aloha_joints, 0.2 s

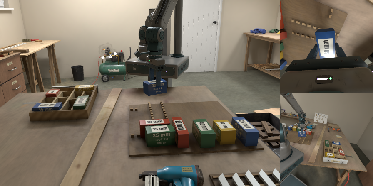R joints -61 38 -45 117 41 42 31, 461 190 154, 0 0 -100, -66 -75 0, 56. Torso joints 588. Base. Camera 1479 576 485, -86 -39 -34, -41 91 -3
[-1.063, 0.668, -0.785, 2.043, 0.715, 0.729, 0.541, 0.50, 0.588, 0.000, 0.000, 0.000]

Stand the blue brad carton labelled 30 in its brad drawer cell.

[-0.914, 0.648, -0.754, 2.051, 0.680, 0.712, 0.308, 0.41, 0.587, 0.000, 0.000, 0.000]
